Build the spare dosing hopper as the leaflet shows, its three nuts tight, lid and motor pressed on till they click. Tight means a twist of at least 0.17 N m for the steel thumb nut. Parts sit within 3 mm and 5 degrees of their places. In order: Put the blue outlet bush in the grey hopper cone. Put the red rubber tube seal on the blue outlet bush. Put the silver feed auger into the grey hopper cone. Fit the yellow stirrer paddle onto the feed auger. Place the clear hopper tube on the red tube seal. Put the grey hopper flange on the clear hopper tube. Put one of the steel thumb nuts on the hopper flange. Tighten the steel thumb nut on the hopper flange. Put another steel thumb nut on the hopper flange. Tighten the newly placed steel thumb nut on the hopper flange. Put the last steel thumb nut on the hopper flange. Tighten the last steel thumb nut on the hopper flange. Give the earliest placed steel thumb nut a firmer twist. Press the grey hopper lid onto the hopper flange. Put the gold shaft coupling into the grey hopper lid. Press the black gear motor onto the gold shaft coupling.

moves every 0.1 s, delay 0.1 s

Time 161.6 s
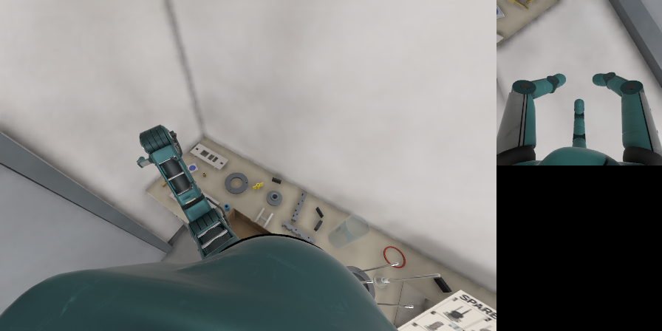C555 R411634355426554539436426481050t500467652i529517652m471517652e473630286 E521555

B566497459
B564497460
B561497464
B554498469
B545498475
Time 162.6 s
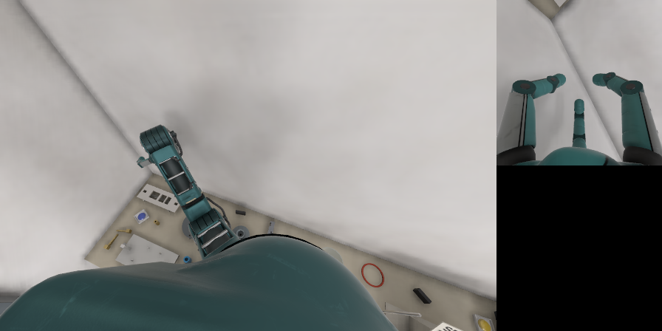C555 R410634354425554539436426481050t500467652i529517652m471517652e472630285 E521555

hold
hold
hold
R503506497502497499500 B500500500
R503511490504493497500
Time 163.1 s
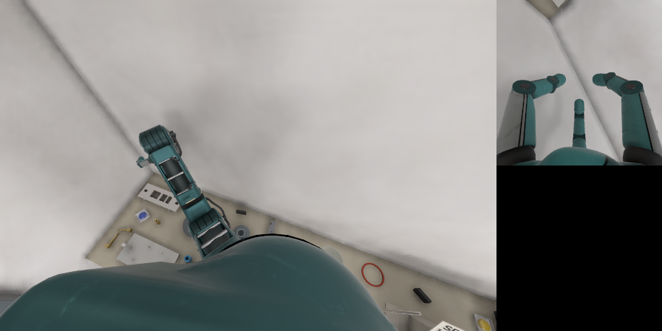C555 R410634354426554539436426481050t500467652i529517652m471517652e472630286 E521555

R505517484506489495500
R506520481507486494500
R507523480508485494500
R508524480508485494500
R508524479508485493500
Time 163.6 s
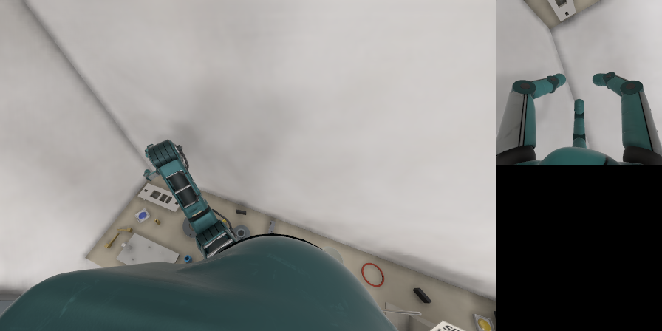C555 R413643347423557530436435460050t500467652i529517652m471517652e478636279 E521555

R507524479508485493500
R507524478508485493500
R507523479508485494500
R507523479508485494500
R507523479508485493500
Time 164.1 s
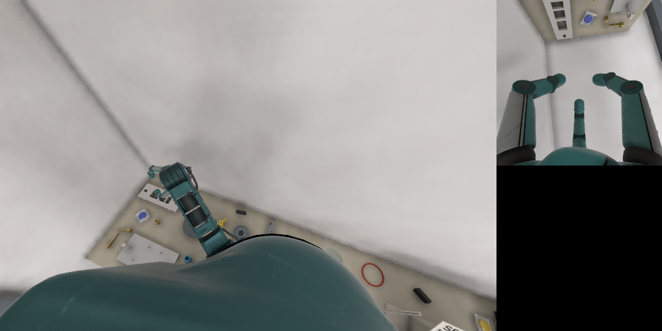C555 R417656335424563517444450434050t500467652i529517652m471517652e485643267 E521555

R508524479508485493500
R508523479508485494500
R507523478508485494500
R507523478508484493500
R507524479508485493500
